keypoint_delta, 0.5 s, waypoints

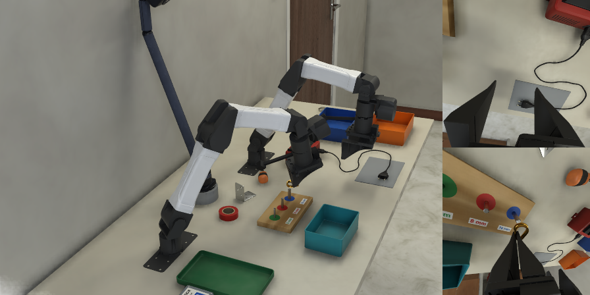R 190 896 1585, 19 93 31, -26 -26 93, 4. L 383 864 1736, -6 100 2, 44 1 90, 75. Camera 975, -2 43 90, 100 5 0

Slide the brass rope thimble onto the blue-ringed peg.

R501515503500500504502502496 L500500500
